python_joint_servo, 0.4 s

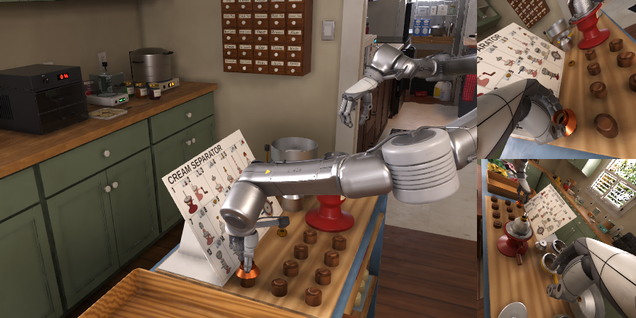R joints 45 68 -45 141 59 -69 40, 522 -188 267, 0 0 -100, 76 65 0, 30, tips 15 28 134, 26 74 135, 7 74 136, -11 43 71. L joints 46 70 -60 77 118 -50 -61, 642 447 76, 0 0 -100, -50 87 0, 26, tips 15 -30 133, 26 -73 135, 6 -72 134, -11 -44 62. Torso joints 808. Base. Camera 267 1254 679, 41 -84 -35, -90 -43 -2
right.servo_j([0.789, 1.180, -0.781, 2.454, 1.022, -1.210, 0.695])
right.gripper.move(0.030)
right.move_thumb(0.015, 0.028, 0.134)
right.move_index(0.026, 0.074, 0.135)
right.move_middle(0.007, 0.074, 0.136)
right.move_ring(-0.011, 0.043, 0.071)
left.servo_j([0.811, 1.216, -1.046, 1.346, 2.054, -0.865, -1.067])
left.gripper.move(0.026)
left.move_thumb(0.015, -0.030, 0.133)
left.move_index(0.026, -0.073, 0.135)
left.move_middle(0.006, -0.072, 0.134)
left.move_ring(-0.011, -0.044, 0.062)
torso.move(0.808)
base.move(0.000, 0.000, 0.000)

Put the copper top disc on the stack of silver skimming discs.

right.servo_j([0.783, 1.178, -0.784, 2.453, 1.014, -1.207, 0.693])
right.move_middle(0.007, 0.074, 0.135)
right.move_ring(-0.011, 0.044, 0.071)
left.servo_j([0.895, 1.300, -1.114, 1.607, 1.952, -0.808, -0.787])
left.gripper.move(0.012)
left.move_thumb(0.016, -0.055, 0.125)
left.move_index(0.024, -0.059, 0.131)
left.move_middle(0.006, -0.060, 0.130)
left.move_ring(-0.011, -0.047, 0.060)
torso.move(0.811)
